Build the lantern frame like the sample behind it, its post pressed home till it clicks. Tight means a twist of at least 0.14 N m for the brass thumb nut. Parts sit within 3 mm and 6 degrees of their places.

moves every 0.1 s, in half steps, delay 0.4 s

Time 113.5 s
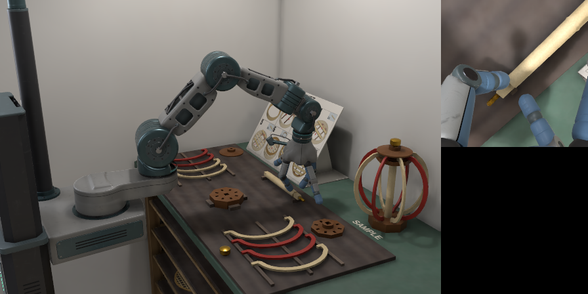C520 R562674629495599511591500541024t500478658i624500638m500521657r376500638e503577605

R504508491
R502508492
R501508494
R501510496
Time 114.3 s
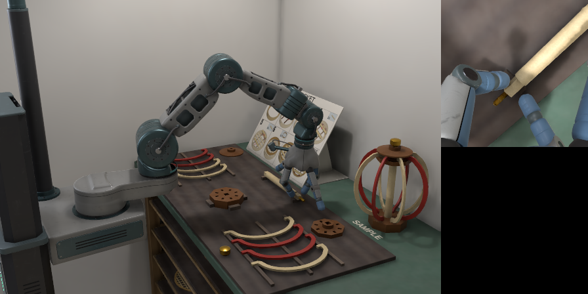C520 R563677626495599511591500541024t500478658i624500638m500521657r376500638e505578604

R498508500
R500500500
hold
hold
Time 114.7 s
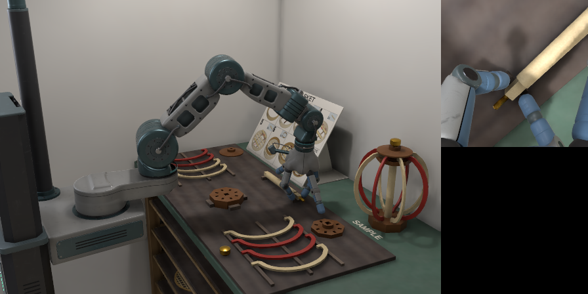C520 R563680626495599511591500541024t500479657i624500638m500521657r376500638e506579604

hold
hold
hold
Rt500501500m500499500
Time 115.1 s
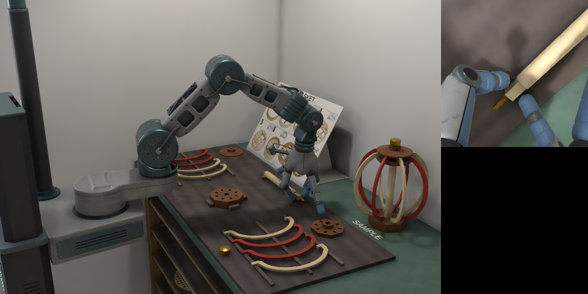C520 R563680626495599511591500541024t500479657i624500638m500522658r376500638e506579604

R500496502t500502499m500496498
R500492502t500503499i497500503m500495498r503500503
R500492500i495500504r505500504
Ri495500504r505500504
Rt500499501i499500500m500502502r501500500
Rt500500501i503500497m500500501r497500497
Rt500502499i500500501m500498499r500500501
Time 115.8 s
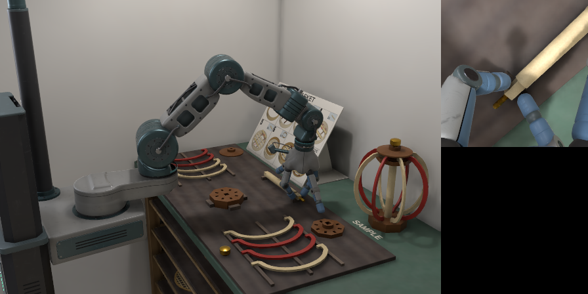C520 R563679626495599511591500541017t500481657i622500640m500518656r378500640e505579604

Rt500501500i504500497m500499500r496500497
R498504501t500502499i499500501m500497499r501500501
R498506501t500503501i503500497m500498501r497500497
Ri502500498m500497501r498500498
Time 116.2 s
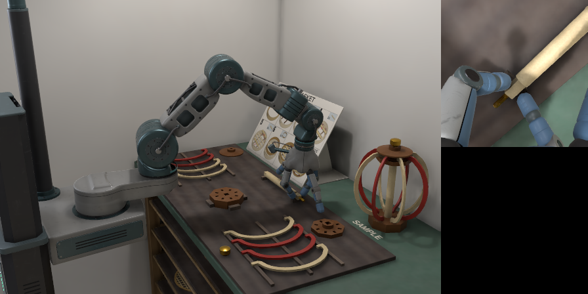C520 R563679626495599511591500541018t500481657i621500640m500518657r379500640e505579604

Rt500503501m500497501
Rt500501499m500499499
Rt500502498i496500504m500497497r504500504
Ri494500506r506500506
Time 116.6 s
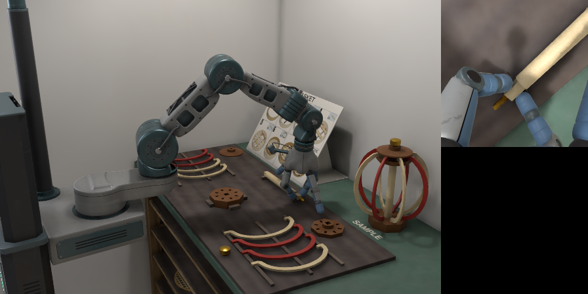C520 R563679626495599511591500541012t500484657i623500639m500516657r377500639e506579604

R500498500t500504499i493500506m500495498r507500506
R500490500i496500503r504500503
R500478502
R497460503500500498500i497500502r503500502
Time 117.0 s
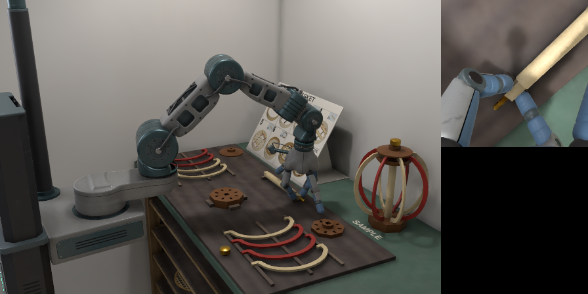C520 R563680626495599511591500541011t500485657i622500640m500515657r378500640e505579604

R497444505i495500504r505500504
R492434508500500498500
R491436512500500498500
R491448512500500498500i499500500r501500500
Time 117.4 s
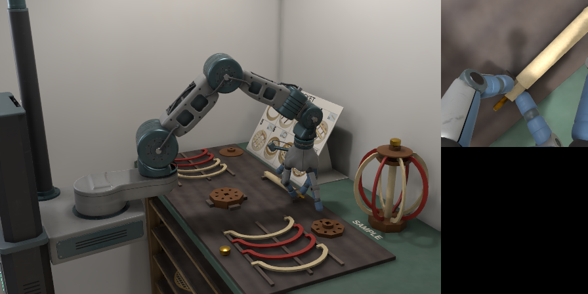C520 R563675626496599512591499541010t500486657i616500644m500515657r384500644e504577604

R493464511i501500499r499500499
R496476507500500498500
R494478509i499500500r501500500
R489468514499500498500
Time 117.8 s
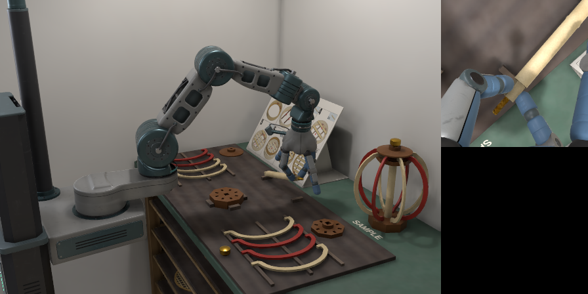C520 R561663628497599512591498541010t500486657i612500648m500515657r388500648e499573603

R485460519499500496500
R483458521501500496500
R483464519501500496500
R489476514
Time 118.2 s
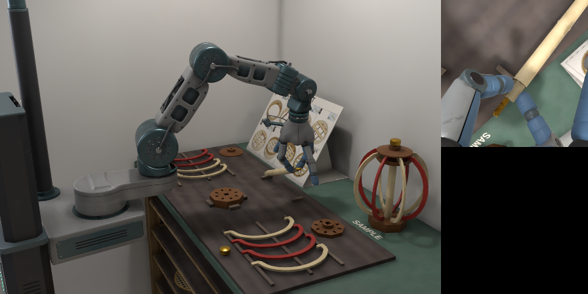C520 R559656631499599511591496540010t500486657i612500648m500515657r388500648e494570604

R491482512500500498500
R489478514500500498500
R483472521499500496500
R477466528499500496500
